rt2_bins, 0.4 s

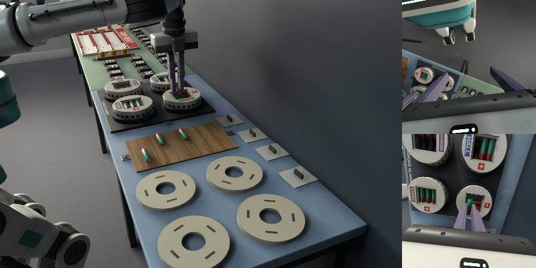R 510 -324 68, -1 0 -100, 85 -53 0, 13. L 327 89 285, 0 0 -100, 0 100 0, 128. Base. Camera -248 -979 483, 69 52 -51, 59 -81 -2

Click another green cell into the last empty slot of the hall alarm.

0 165 189 128 128 127 130 255 128 128 128 128 128 128 0 128 128 128
